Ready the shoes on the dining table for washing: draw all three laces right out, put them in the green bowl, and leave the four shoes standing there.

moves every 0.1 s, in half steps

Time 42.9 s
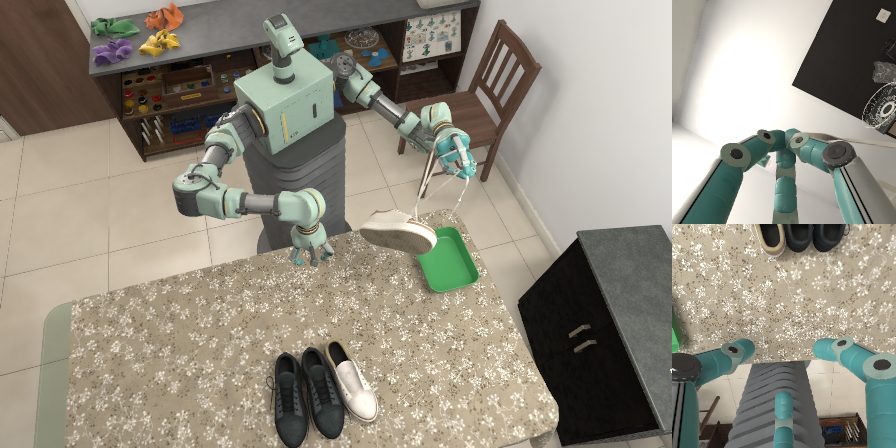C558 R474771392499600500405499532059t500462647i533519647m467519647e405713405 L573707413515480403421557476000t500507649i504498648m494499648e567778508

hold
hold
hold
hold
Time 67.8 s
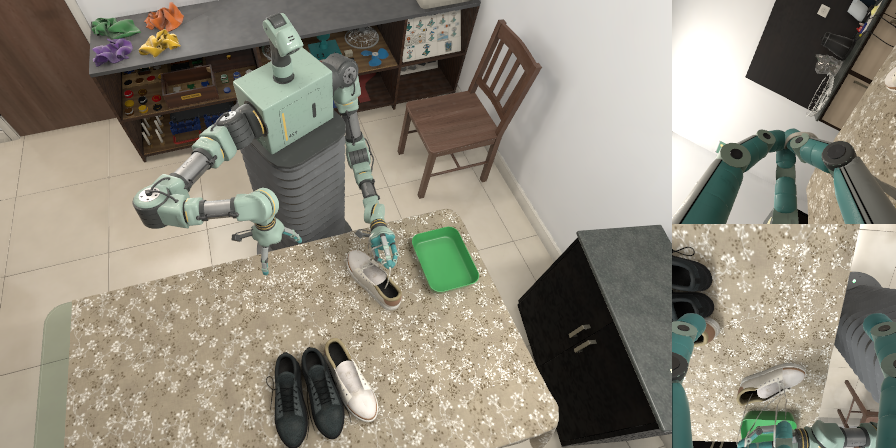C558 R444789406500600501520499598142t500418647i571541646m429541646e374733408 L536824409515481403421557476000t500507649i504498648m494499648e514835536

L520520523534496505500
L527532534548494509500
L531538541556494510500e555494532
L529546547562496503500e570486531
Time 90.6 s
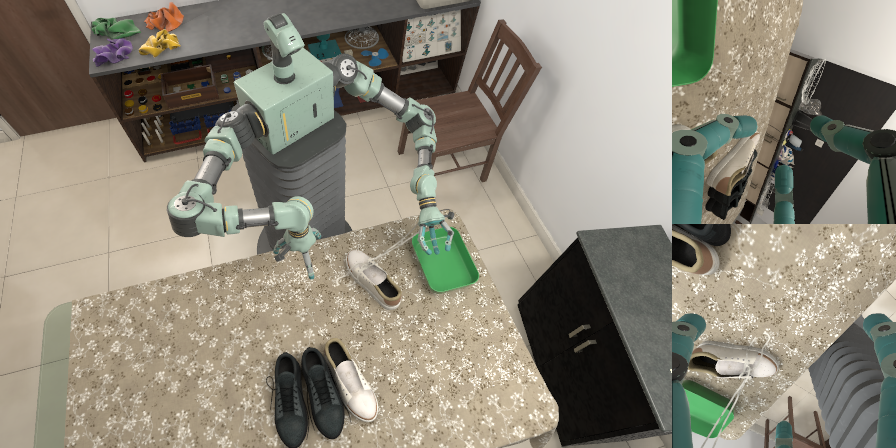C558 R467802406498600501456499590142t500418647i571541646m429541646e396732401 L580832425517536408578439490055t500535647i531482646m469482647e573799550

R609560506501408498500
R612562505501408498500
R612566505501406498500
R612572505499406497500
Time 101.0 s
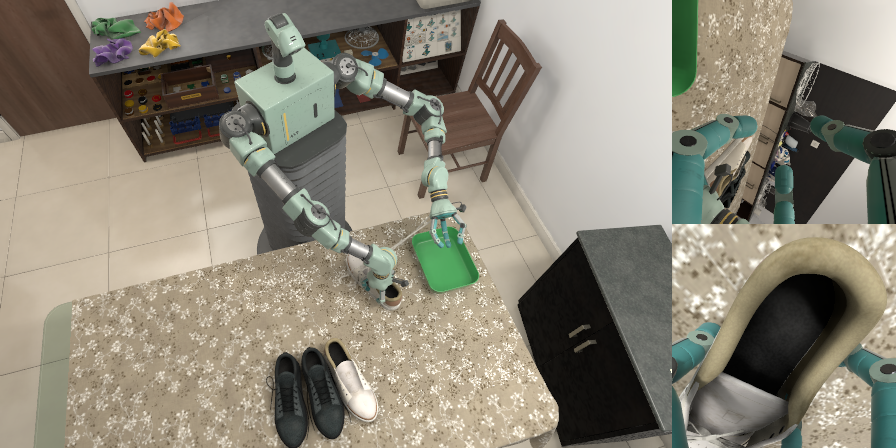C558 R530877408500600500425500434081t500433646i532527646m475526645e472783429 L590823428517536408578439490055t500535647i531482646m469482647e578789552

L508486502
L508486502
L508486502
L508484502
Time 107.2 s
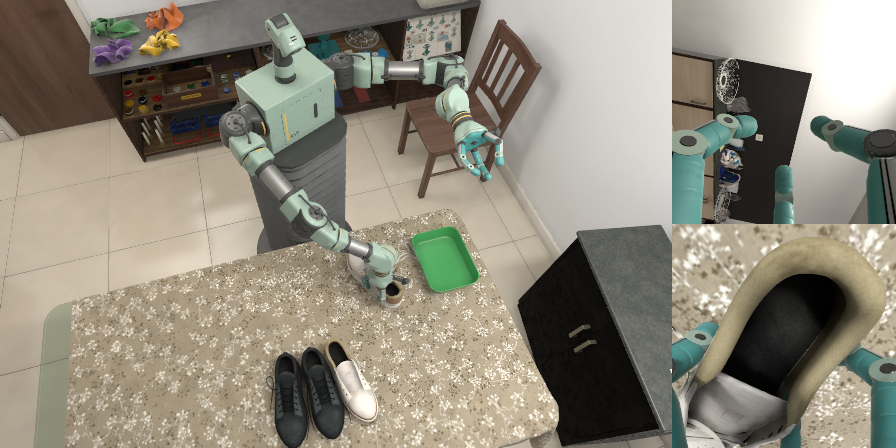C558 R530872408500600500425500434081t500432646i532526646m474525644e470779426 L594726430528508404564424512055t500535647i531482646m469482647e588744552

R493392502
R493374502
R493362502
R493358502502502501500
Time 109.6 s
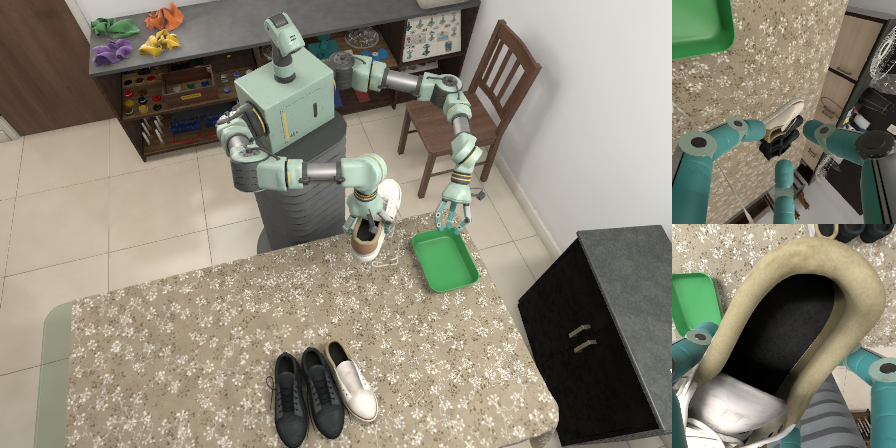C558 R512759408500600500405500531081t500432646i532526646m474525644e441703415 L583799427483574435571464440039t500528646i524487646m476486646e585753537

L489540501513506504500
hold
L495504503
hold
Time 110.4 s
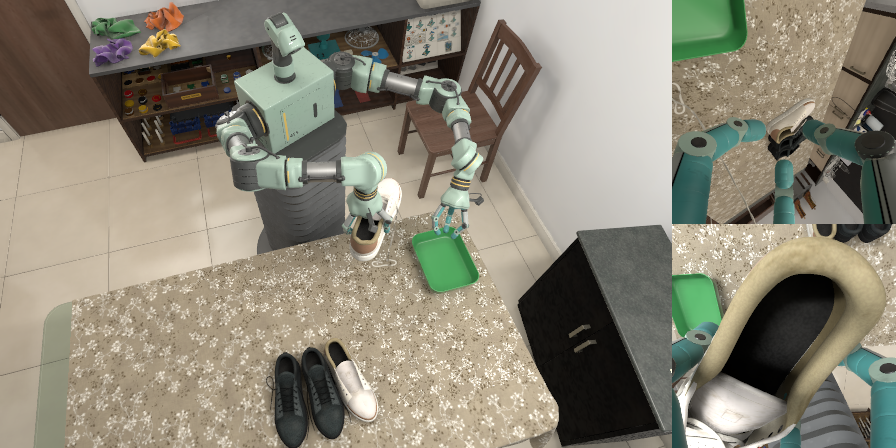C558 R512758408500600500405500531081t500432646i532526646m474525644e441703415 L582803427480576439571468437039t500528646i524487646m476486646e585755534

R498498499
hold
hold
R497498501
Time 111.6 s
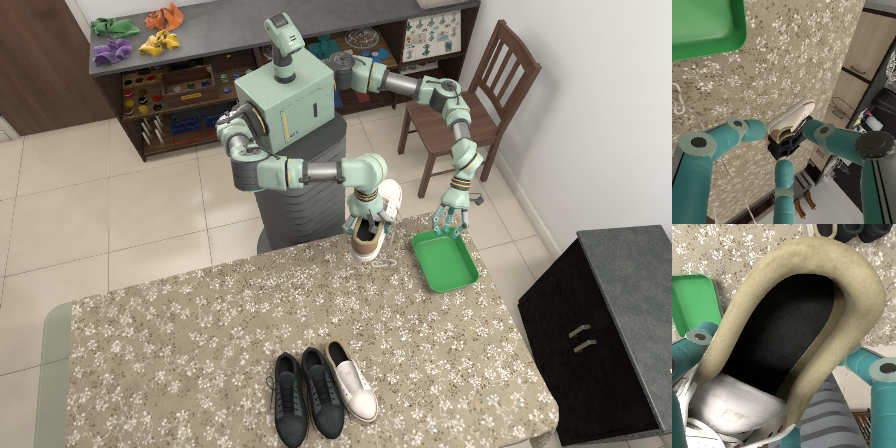C558 R512759408500600500405500531081t500432646i532526646m474525644e441703415 L582803427480576439571468437039t500528646i524487646m476486646e585755534

hold
hold
hold
hold
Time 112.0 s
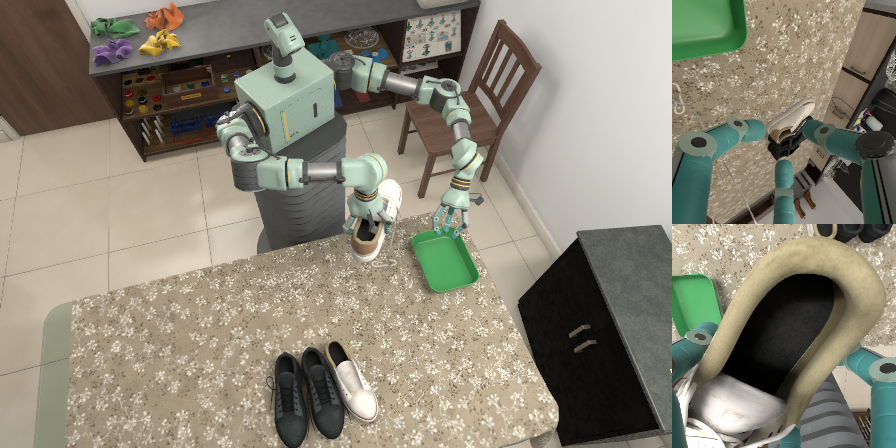C558 R512759408500600500405500531081t500432646i532526646m474525644e441703415 L582803427480576439571468437039t500528646i524487646m476486646e585755534

hold
hold
hold
hold
L475504519e503498509
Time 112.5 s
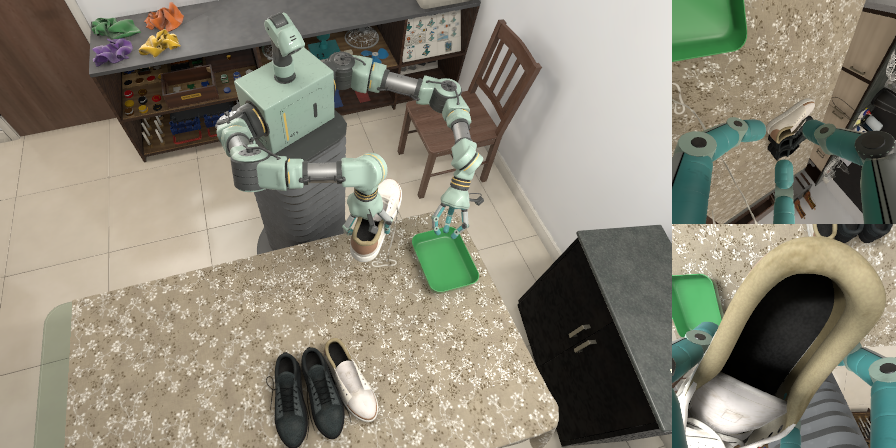C558 R512759408500600500405500531081t500432646i532526646m474525644e441703415 L582803427480576439571468437039t500528646i524487646m476486646e585755534

L450514538e509498532
L421526563e513498550
L399534579
L382540586
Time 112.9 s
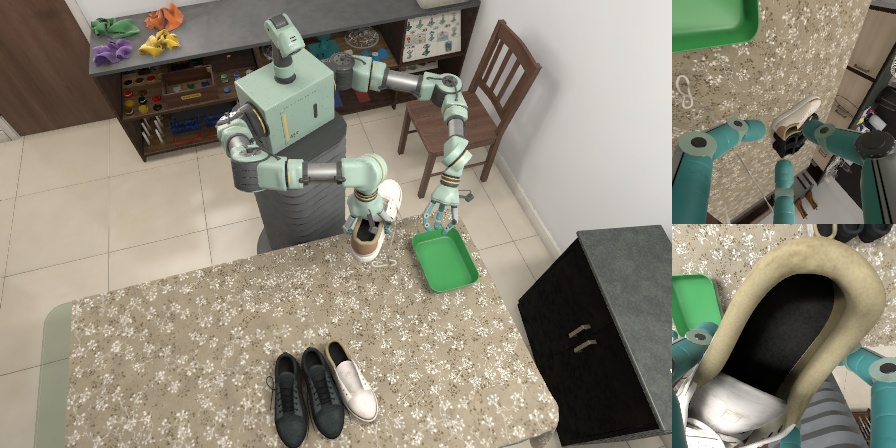C558 R512759408500600500405500531081t500432646i532526646m474525644e441703415 L574806433481577439571467437039t500528646i524487646m476486646e586754541

Rt500535499i492480496m513472489 L374544579
L368550545501502503500
L367552508
L382546475
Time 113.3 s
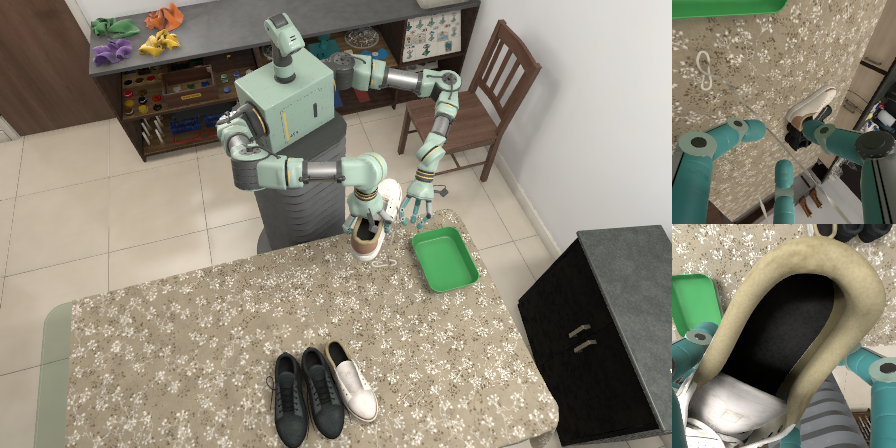C558 R512759409500600500405500531081t500432646i532526646m474524644e441703415 L558813442481577439571467437039t500528646i524487646m476486646e587757545

L404538460
L435524466
hold
hold
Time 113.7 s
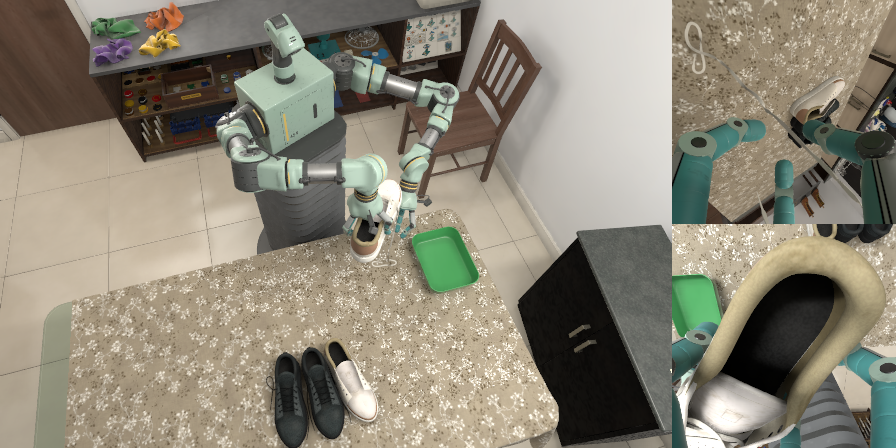C558 R512759408500600500405500531081t500432646i532526646m474524644e441703415 L543819436480577439571468437039t500528646i524487646m476486646e584761536

hold
hold
hold
hold
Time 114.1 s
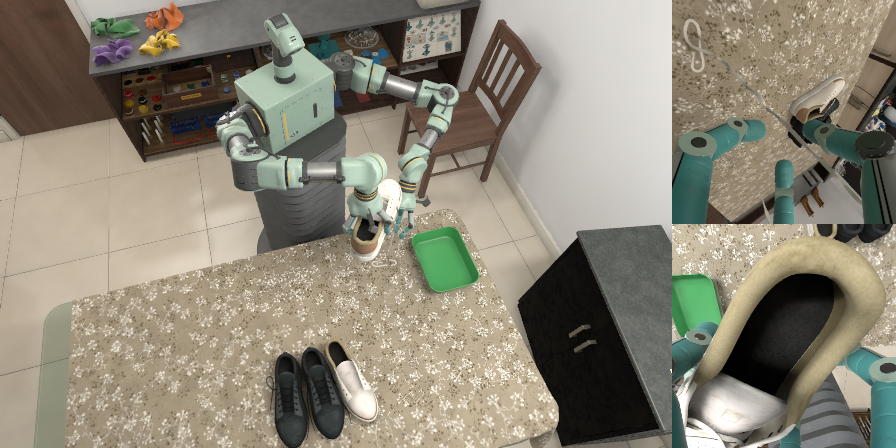C558 R512759408500600500405500531081t500432646i532526646m474524644e441703415 L543819436480577439571468437039t500528646i524487646m476486646e584762535

hold
hold
hold
hold
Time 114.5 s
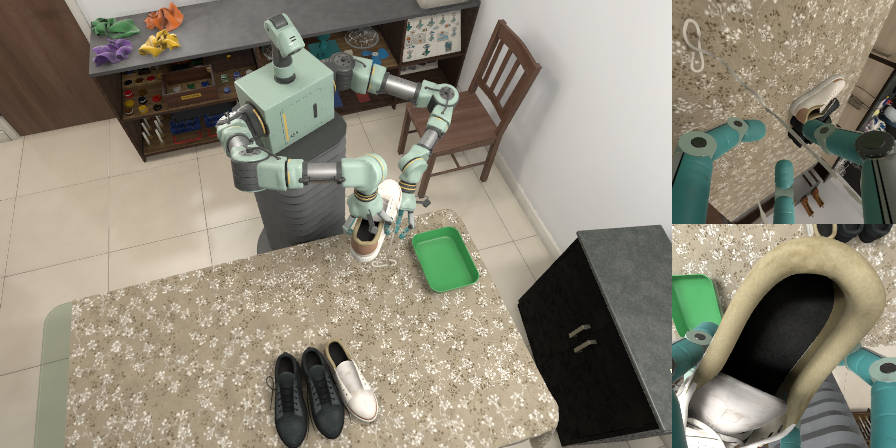C558 R512759408500600500405500531081t500432646i532526646m474524644e441703415 L543819436480577439571468437039t500528646i524487646m476486646e584762535

hold
hold
hold
hold
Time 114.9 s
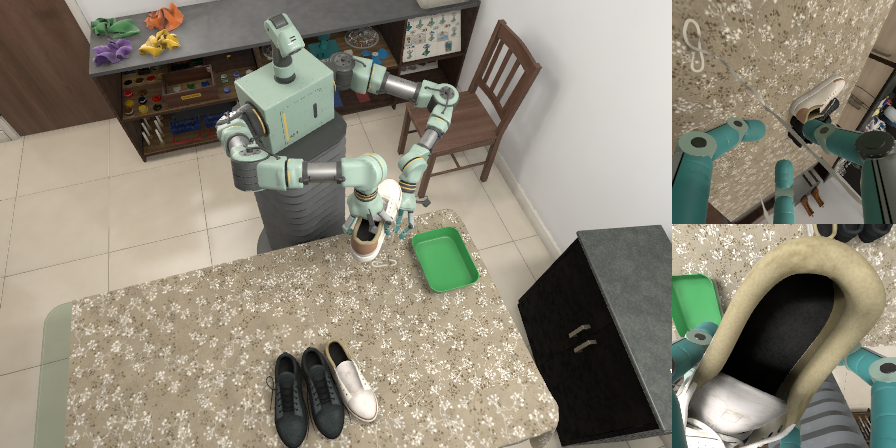C558 R512759408500600500405500531081t500432646i532526646m474524644e441703415 L543819436480577439571468437039t500528646i524487646m476486646e584762535

hold
L487496489t500498500i498501500m502501500
L478496476t500495499i494503498m507504498
L472496464t500498500i498501500m502501500
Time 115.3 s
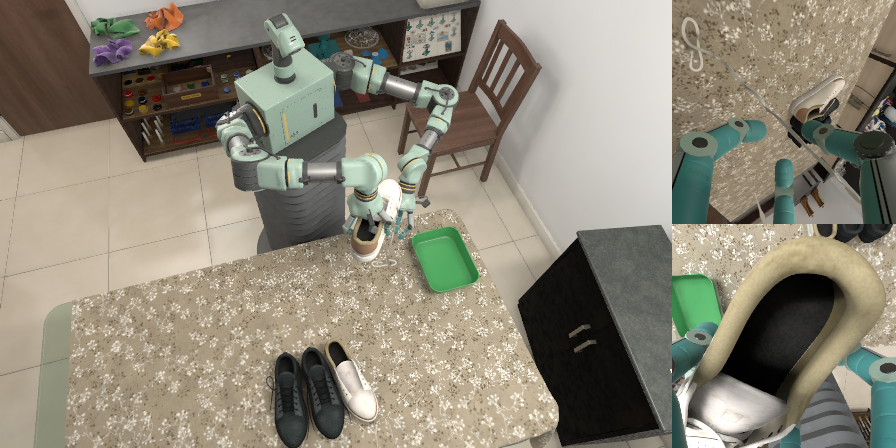C558 R512759408500600500405500531081t500432646i532526646m474524644e441703415 L542819435480577439571468437035t500526646i522487646m478487646e584762534

L474498458t500494498i492504497m508504497
L478498457t500501501i502499501m498499501
L481498460
L486496472
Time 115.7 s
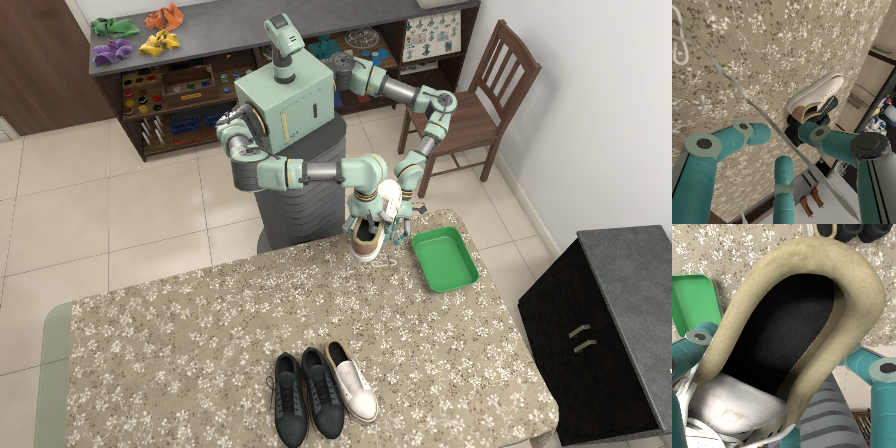C558 R512759408500600500405500531081t500432646i532526646m474524644e441703415 L539819429480577439571468437031t500524646i520488646m480488646e582762527

Li502499501
hold
L498496499498498499500t500495500i497502500m503502500
Li496502500m504502500
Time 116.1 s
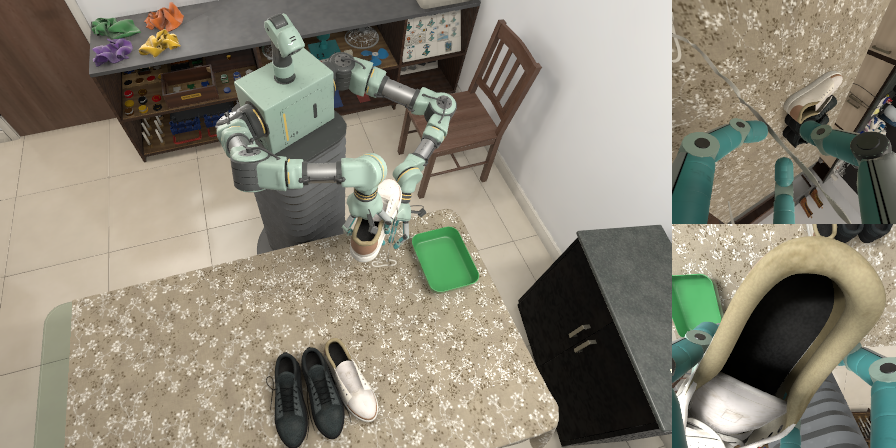C558 R512759408500600500405500531081t500432646i532526646m474524644e441703415 L538819426480577439571468437033t500524647i522488646m478488646e581762525

Lt500494500i496502500m504502500
Lt500494500i496502500m504502500
L497498503t500495500i496502500m504502500
Lt500494500i496502500m504502500
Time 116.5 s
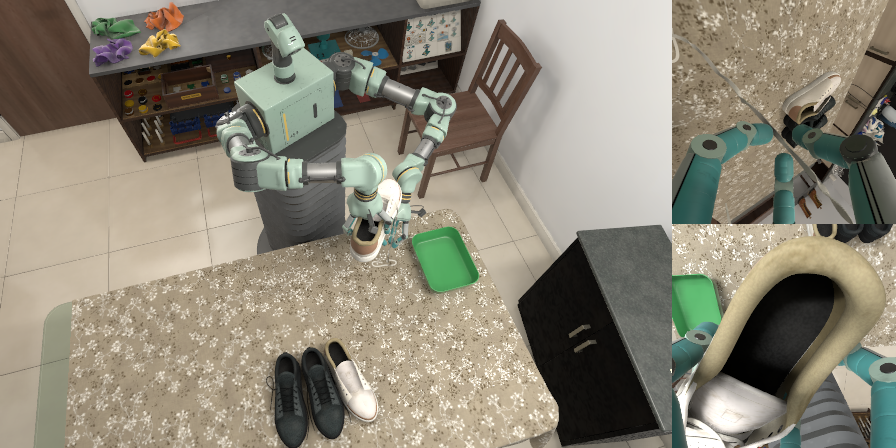C558 R512759408500600500405500531081t500432646i532526646m474524644e441703415 L538819426480576438571468437021t500516647i517490646m483490647e581763525

Lt500494500i496502500m504502500
Lt500494500i496503500m504503500
Lt500494500i496503500m504503500
Lt500494500i496503500m504503500
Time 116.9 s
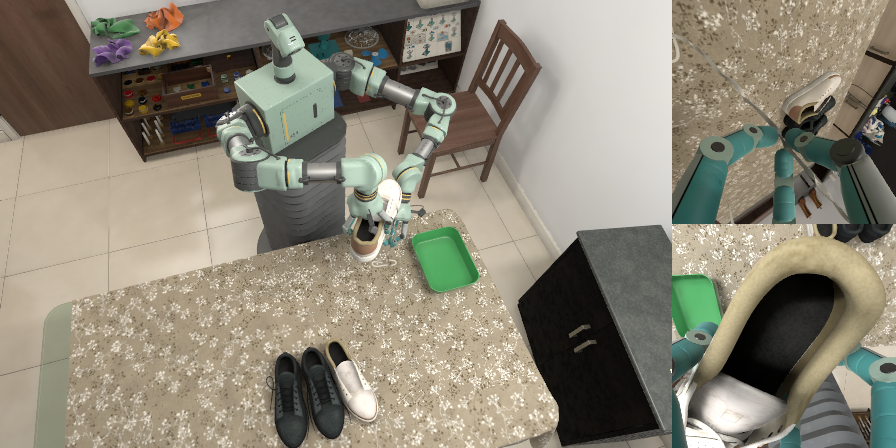C558 R512759408500600500405500531081t500432646i532526646m474524644e441703415 L538819426480576438571468437009t500509647i512493647m488493647e581763525

Lt500494500i496502500m505502500
Lt500494500i495502500m505502500
Lt500494499i495503500m505503500
Li494504499m505504499
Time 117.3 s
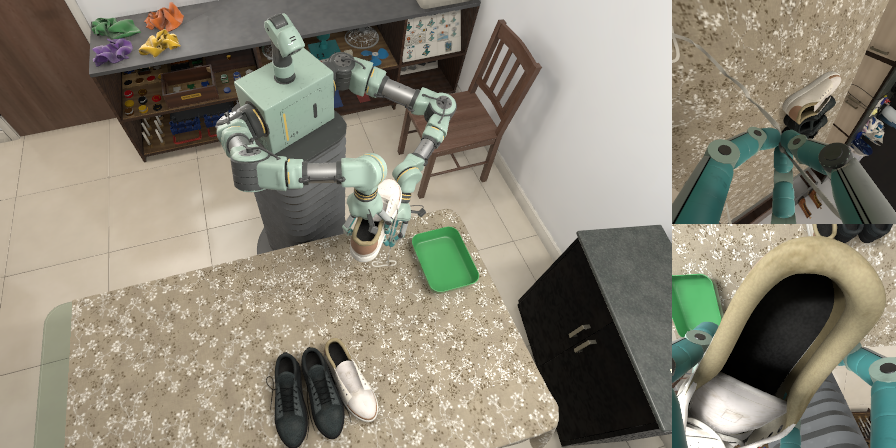C558 R512759408500600500405500531081t500432646i532526646m474524644e441703415 L538819426480576438571468437002t500505648i509493648m491494648e581763525

Li493505499m506504499
Li493505498m507505498
Li497502498m508505498
Lt500486493i485509490m515509490
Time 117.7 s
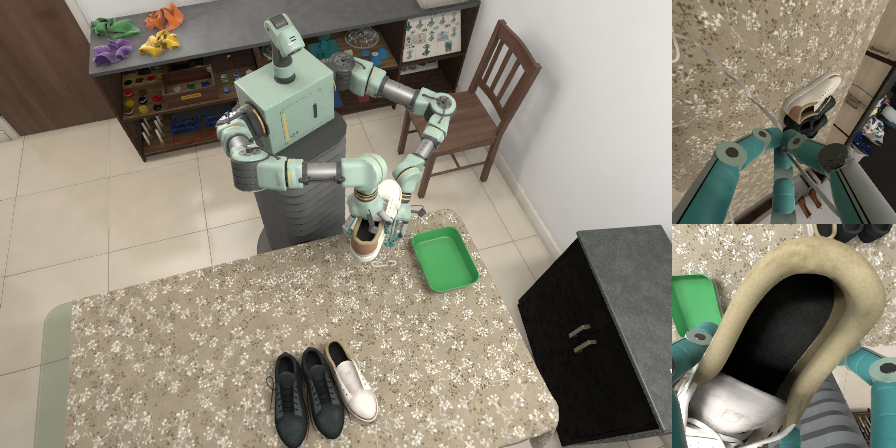C558 R512759408500600500405500531081t500432646i532526646m474524644e441703415 L538819426480576438571468437000t500505649i508495649m493495649e581763525

Lt500477486i474515480m526515480
Lt500471480i467520471m532520470
hold
hold
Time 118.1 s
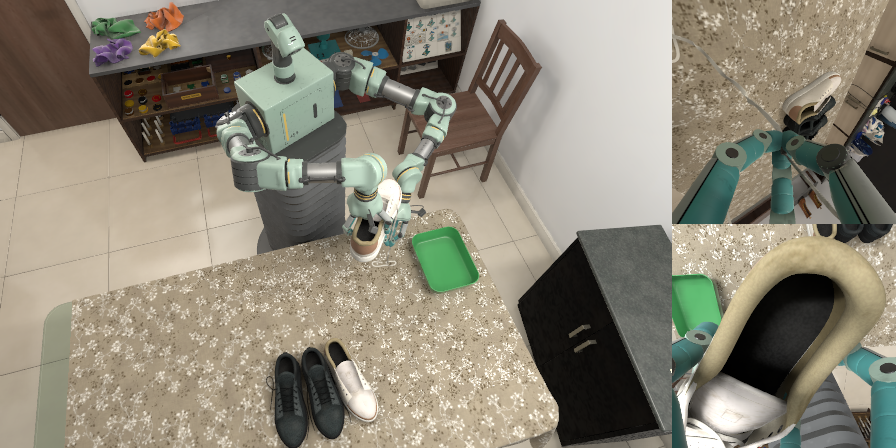C558 R512759408500600500405500531081t500432646i532526646m474524644e441703415 L538819426480576438571468437000t500503648i505496647m495495648e581763525

hold
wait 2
Rt500536499i492479495m513473489 L499498504
hold
hold
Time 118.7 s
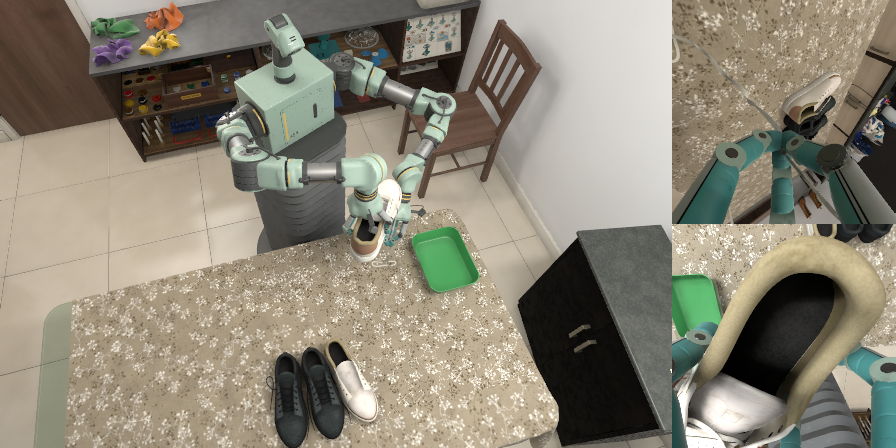C558 R512759408500600500405500531081t500432646i533526646m475524644e441703415 L538819426480576438571468437000t500503648i505495648m495495648e581763525

hold
hold
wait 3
Le497510497
L497496501e493536502
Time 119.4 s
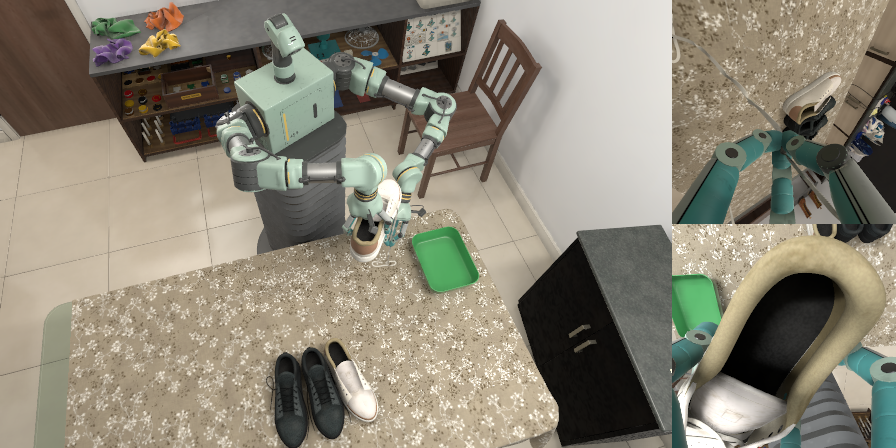C558 R512759408500600500405500531081t500432646i533526645m475524644e441703415 L538819427480576438571468437000t500503648i505495648m495495648e581763525

Le489560507
Le484578510
Le479586508
Le473592506
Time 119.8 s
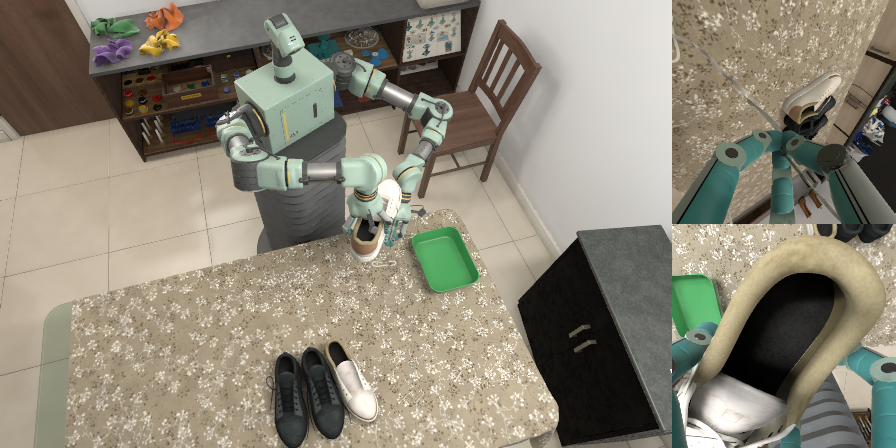C558 R512759408500600500405500531081t500432646i533526645m475524644e441703415 L538819426480576439571468437000t500503648i505495648m495495648e579772527

Le467592504
Le462592500
Le456590498
Le451590495
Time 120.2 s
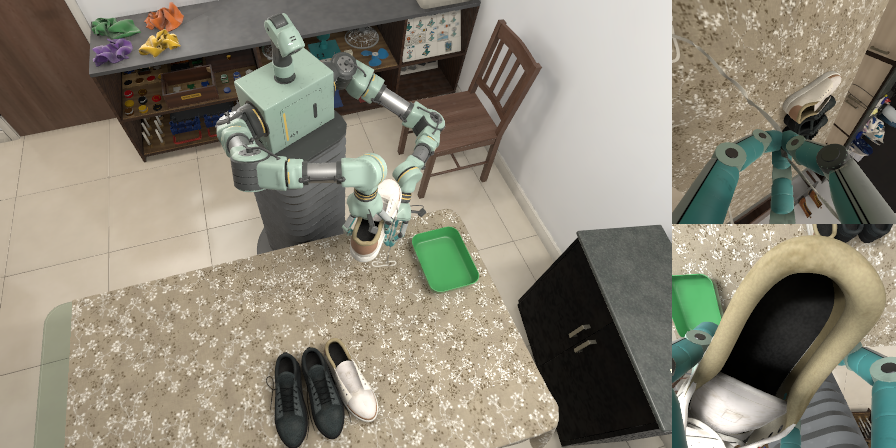C558 R512759408500600500405500531081t500432646i533526645m475524644e441703415 L538819426480576439571468437000t500503648i505495648m495495648e574785528

Le444588490
Le439586487
Le434584483
Le429580479
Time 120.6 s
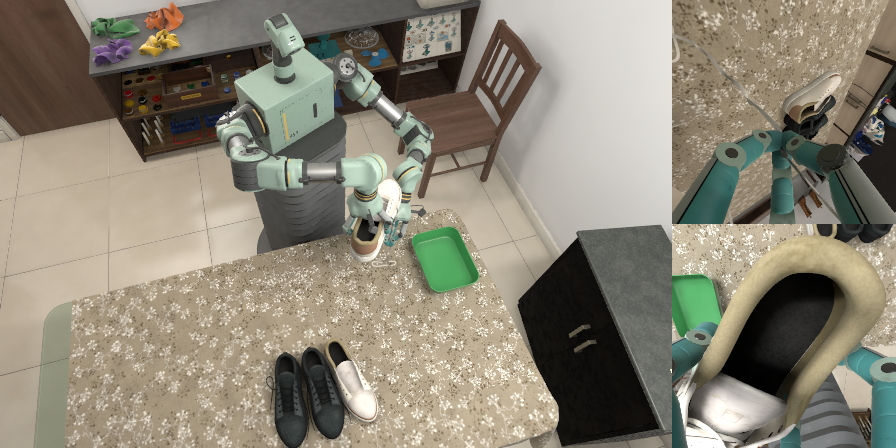C558 R512759408500600500405500531081t500432646i533526645m475524644e441703415 L538819426480576439571468437000t500504648i505495648m495495648e566798527

Le426574476
hold
Le461530485
L501498503
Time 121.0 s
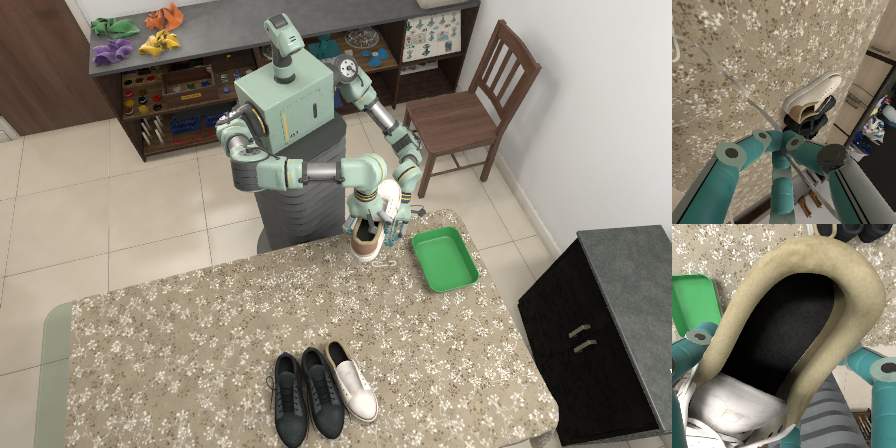C558 R512759408500600500405500531081t500432646i533526645m475524644e441703415 L538819426480576439571468437000t500504648i505495648m495495648e557807524

hold
hold
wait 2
L497496503
hold
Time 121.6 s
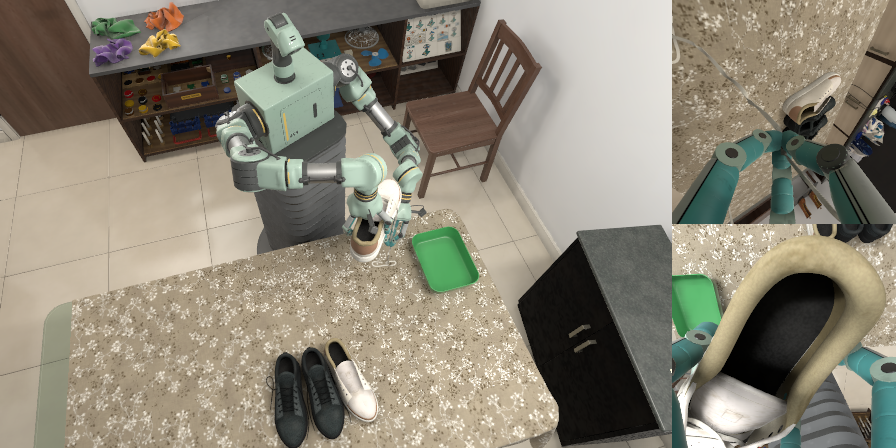C558 R512759408500600500405500531081t500432646i533526645m475524644e441703415 L538819426480576439571468437000t500504648i505495648m495495648e556808524

Le518484502
Le536466505
Le551450510
R499494504 L499496502e557442512
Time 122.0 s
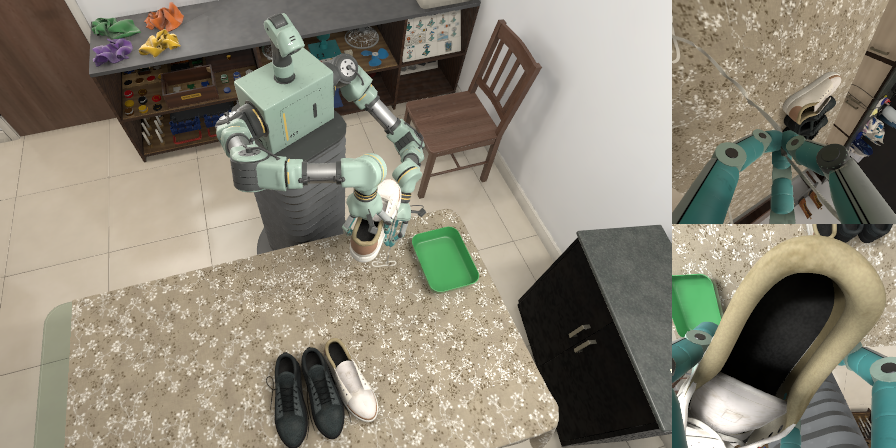C558 R512759408500600500405500531081t500432646i533526645m475524644e441703415 L538819426480576439571468437000t500504648i505495648m495495648e560805525

Le555436512
Le552434508
L497494497505482516500
L496490486511456537500
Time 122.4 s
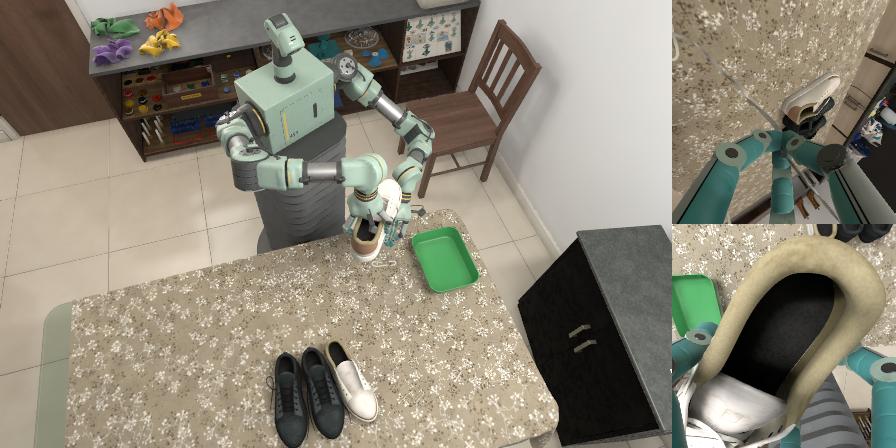C558 R512759408500600500405500531081t500432646i533526645m475524644e441703415 L538819426480576438574470440000t500504648i505495648m495495648e568796527

L495486477519430557500
L495480471522416568500
L500472460511412581500
L510464451495414593500
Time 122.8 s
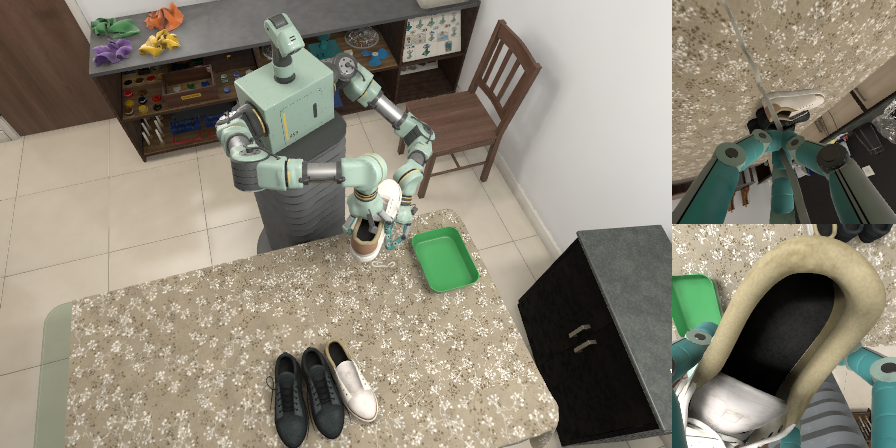C558 R512759408500600500405500531081t500432646i533526645m475524644e441703415 L538817422480576438595500469000t500504648i505495648m495495648e568794523

L519456441479418605500
L527450437470424612500
L531446436468432620500
L533446437468440624500
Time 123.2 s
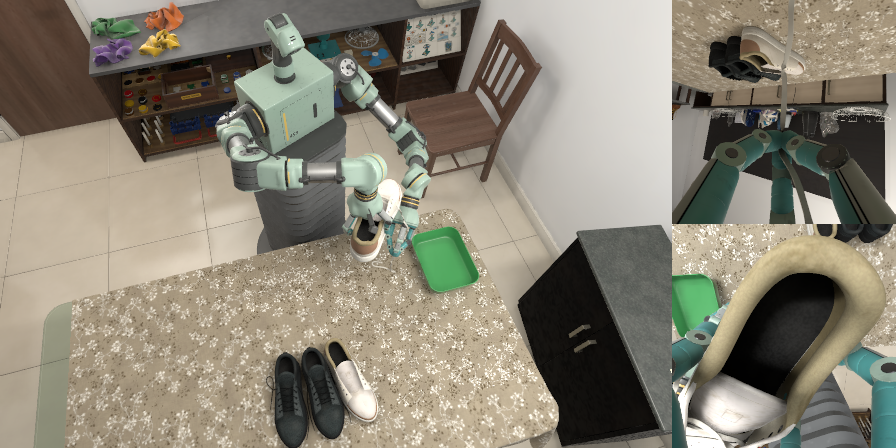C558 R512759408500600500405500531081t500432646i533526645m475524644e441703415 L541810412472554420586551504000t500504648i505495648m495495648e562803525

L534446440469450629500
L534444442470458631500e426558476
L539434452481466630500
L544420462497472627500
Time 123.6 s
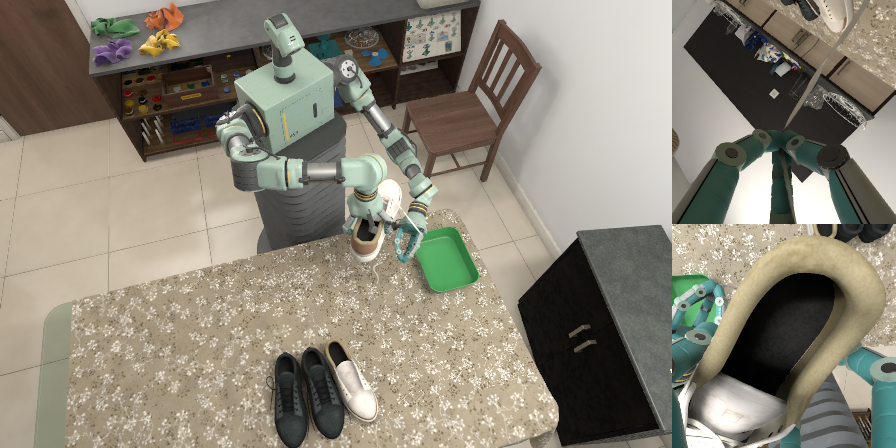C558 R512759408500600500405500531081t500432646i533526645m475524644e441703415 L546799401468517407525596509000t500504648i505495648m495495648e552811523

L551406472513480624500
L551400479519486622500
R499494504503500497500 L552396481523492623500
L554396484523494623500
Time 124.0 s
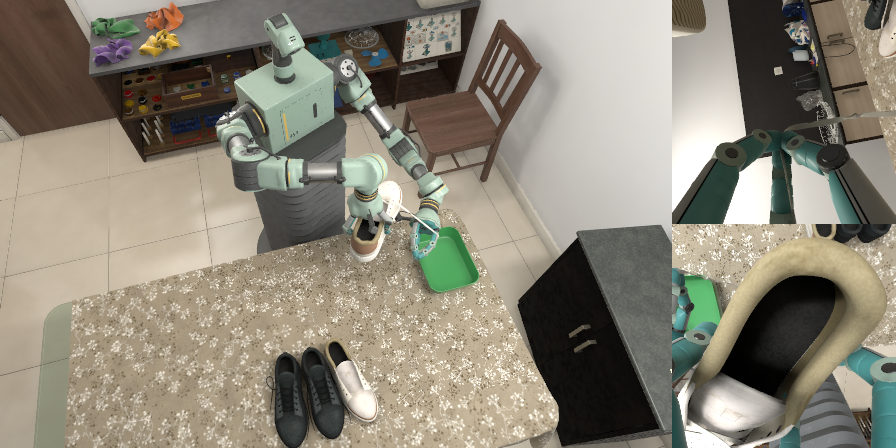C558 R512759408500600500405500532081t500431646i532526645m474524644e441703415 L554785397469505405462591517000t500504648i505495648m495495648e554807518

L554394484525498624500
L552396483524500621500
R491500503501500496500 L542416488519502597500
R482508503501504496500 L527444494513504563500
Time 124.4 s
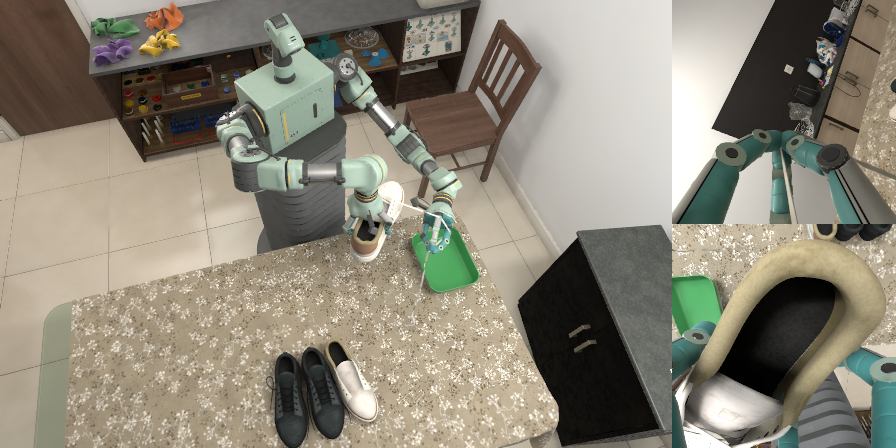C558 R512759408500600501406500533080t500430645i531525645m473522645e441704415 L562770395469498405419553525000t500504648i505495648m495495648e559798514

R468522500504510495500i494479497 L513468504
R454538498504516493500 L503480511
R442552496507522490500 L495478523501498504500
R434564496508526488500 L490472532500492500500
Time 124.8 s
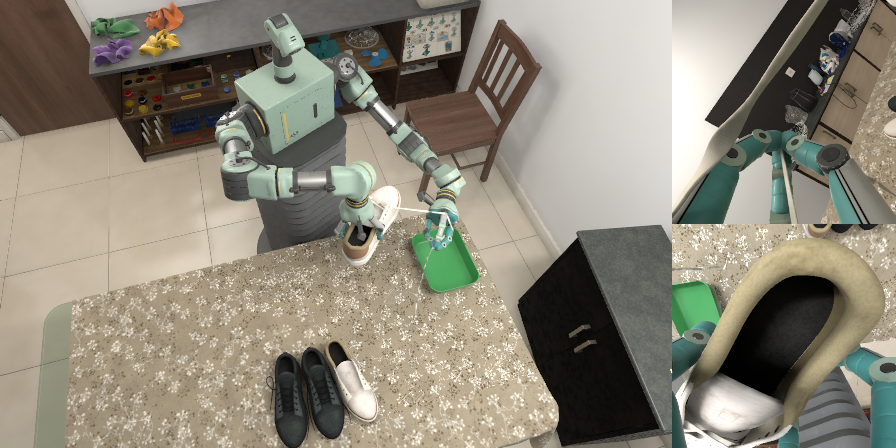C558 R506765407503600503409502541081t500430645i532525645m473523644e435707411 L563767396469497405415545526000t500504648i505495648m495495648e561796514

R430572496510528489500 L481464544497482501500
R428576496508530488500 L470454555495474503500e503532543
R428578496508532488500 L450450564486466504500e462568528
R430578496508532488500 L434446569477460507500e408602504
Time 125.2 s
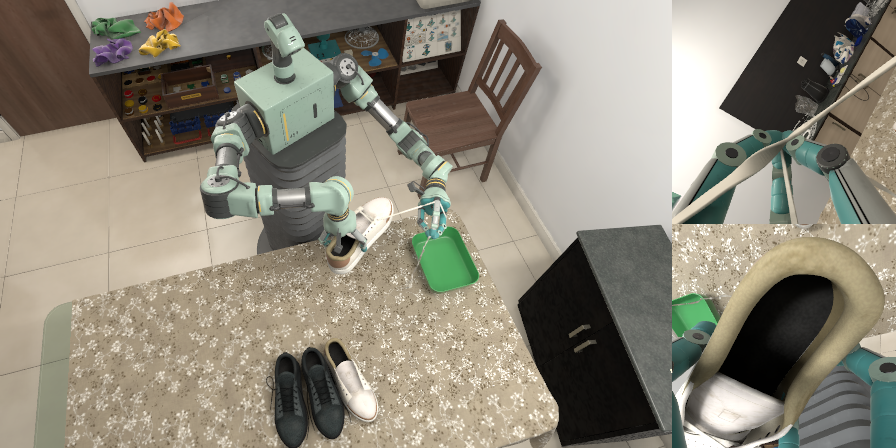C558 R496777406510599505417505556081t500430645i532525645m474523644e421716405 L559762403482494402412545513000t500504648i505495648m495495648e562800520

R432574497510532489500i494478496m514476490 L422452567465456512500e354624484
R434572496510532489500 L415460561455456515500e311628473
R440568497508530488500 L418472553451460516500
R446562497507528490500 L422482546450468513500
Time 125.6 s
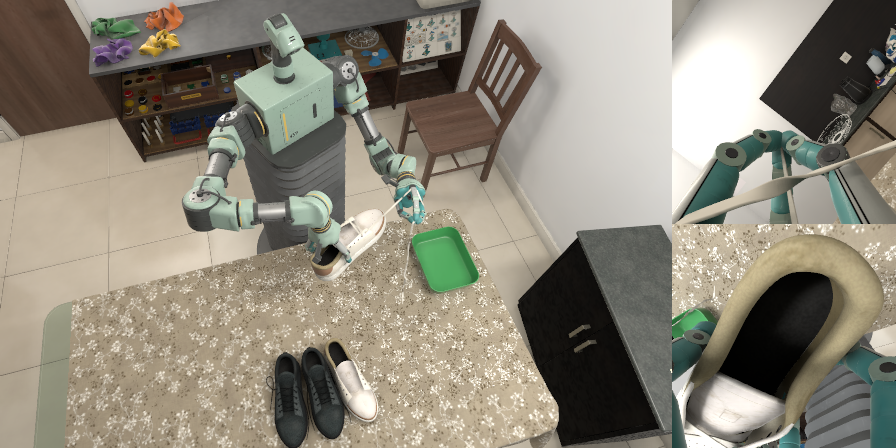C558 R487788405517598508427507568081t500430645i533525646m474523644e408725401 L546756411504473404409539485000t500504648i505495648m495495648e537819517

R460546500504520493500 L442490536459478510500
hold
R492510504503506499500 L487494515
hold
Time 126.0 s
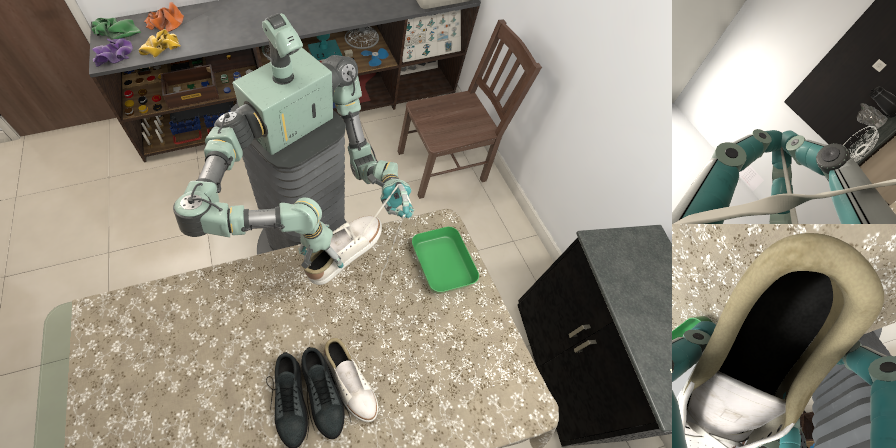C558 R483792405519598508432507573081t500430645i533525646m475523644e402730401 L541755414512460409409533473000t500504648i505495648m495495648e519827517

hold
hold
hold
hold
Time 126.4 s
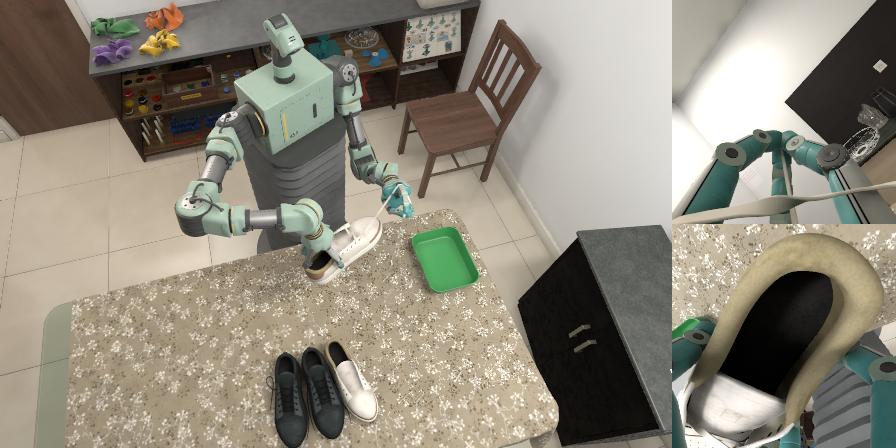C558 R484793405519598509433506574081t500430645i533525646m475523644e402730401 L541755414513460409409532473000t500504648i505495648m495495648e518827517

R498494506499500497500
hold
hold
L501498504
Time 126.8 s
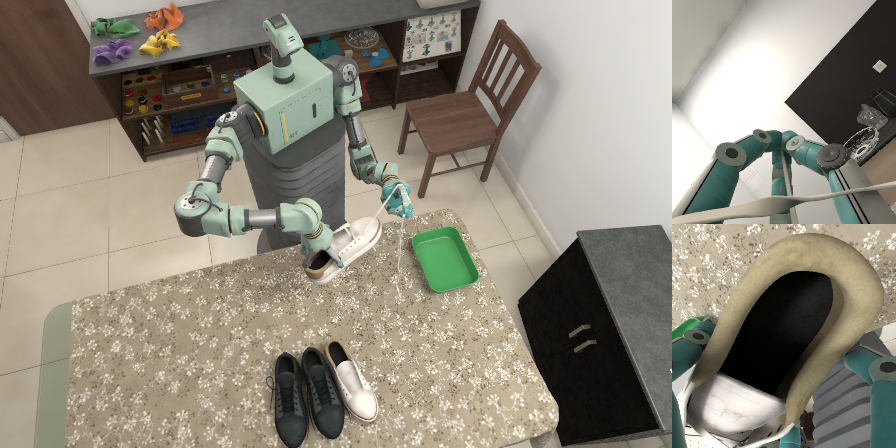C558 R484793405519598508432507573081t500430645i533525646m475523644e402730401 L541755414512460409409532473000t500504648i505495648m495495648e518827517

hold
R499494504
hold
hold
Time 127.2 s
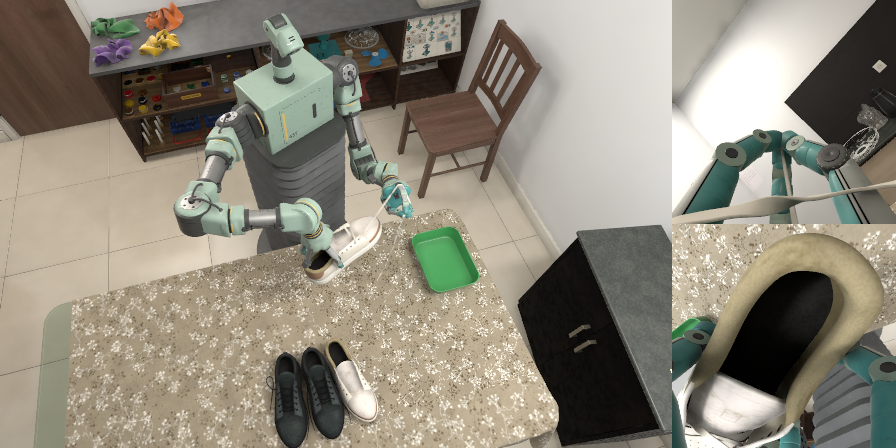C558 R483793405519598508433507573081t500430645i533525646m475523644e402730401 L541755414512460409409533473000t500504648i505495648m495495648e518827517

hold
hold
hold
hold
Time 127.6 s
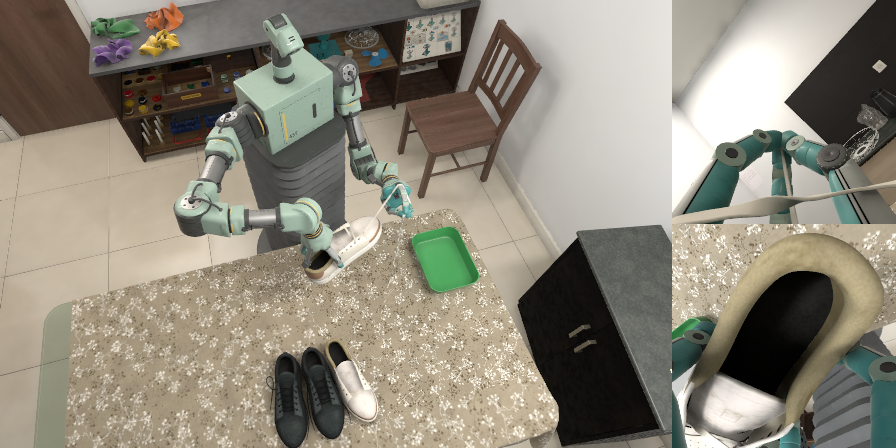C558 R484793405519598508433507573081t500430645i533525646m475523644e402730401 L541755414512460409409533473000t500504648i505495648m495495648e518827517

hold
hold
hold
hold
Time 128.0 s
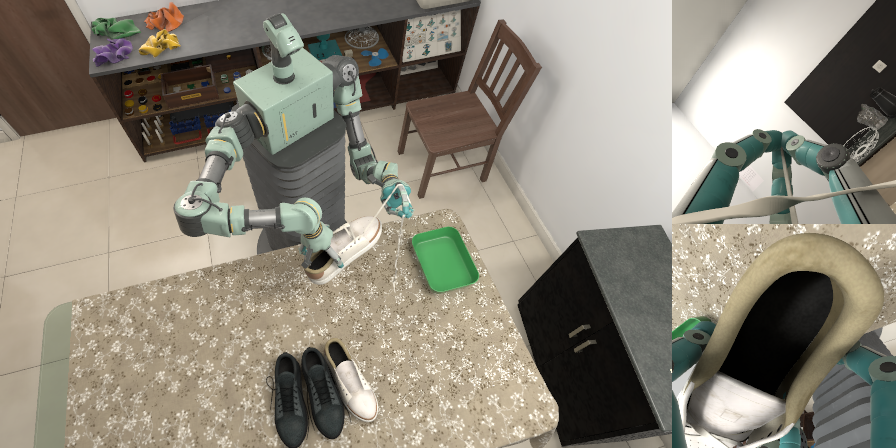C558 R484793405519598508433507573081t500430645i533525646m475523644e402730401 L541755414512460409409533473000t500504648i505495648m495495648e518827517

hold
Ri491479495m512475490
hold
hold
